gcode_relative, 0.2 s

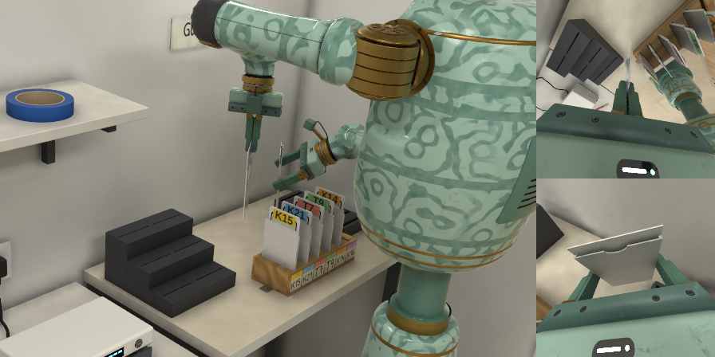R 547 -184 146, 70 43 -56, 63 -75 20, 93. L 428 69 309, -10 11 -99, -81 -59 1, 1. Base. Camera -607 1243 875, 59 -71 -38, -74 -67 10

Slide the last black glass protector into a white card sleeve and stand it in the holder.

T1 G91 G1 X-11.6 Y26.2 Z3.9 A-2.6 B-0.4 C8.4 S82.5
T2 G91 G1 X1.8 Y-22.0 Z26.7 A-1.5 B-0.1 C7.3 S0.0
